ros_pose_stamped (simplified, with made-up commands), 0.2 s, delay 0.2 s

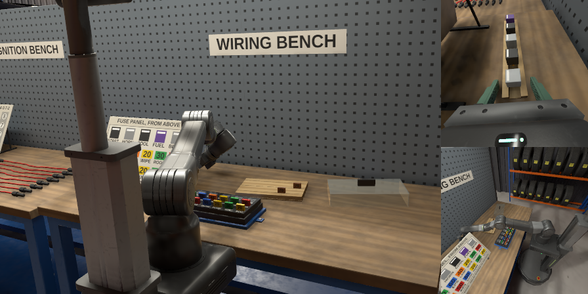R 790 404 20, -4 78 -62, 100 4 0, 68. Base. Camera -820 -650 659, 84 47 -27, 47 -88 -6
pose: {position: {x: 0.7901, y: 0.4044, z: 0.0200}, orientation: {x: -0.623, y: -0.651, z: -0.299, w: 0.313}}
gripper: {position: 0.0678}
base: {forward: 0.0000, left: 0.0000, turn_left: 0.000}

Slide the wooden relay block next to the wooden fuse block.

pose: {position: {x: 0.7896, y: 0.4042, z: 0.0193}, orientation: {x: -0.623, y: -0.652, z: -0.300, w: 0.312}}
gripper: {position: 0.0398}
base: {forward: -0.0001, left: 0.0002, turn_left: 0.000}
